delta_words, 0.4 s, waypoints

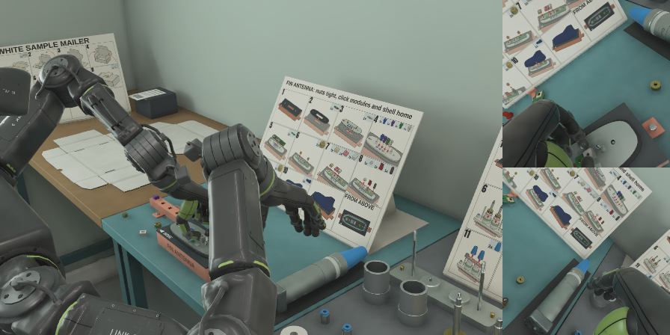R 16 489 824, 0 100 1, 69 -1 73, 96, tips 15 -12 123, 21 106 124, 4 106 125, -13 107 122, -28 104 102. L -134 595 1030, -5 99 -13, -81 -12 -58, 2, tips 17 -33 107, 19 -56 108, 6 -45 63, -10 -43 56, -22 -42 51. Base. Camera 641, -2 40 92, 100 6 0

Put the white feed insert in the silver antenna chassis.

R right 0t500500500 L down 5 close 2t500495498i501505497m500500500r500500500l500500500 B500500500
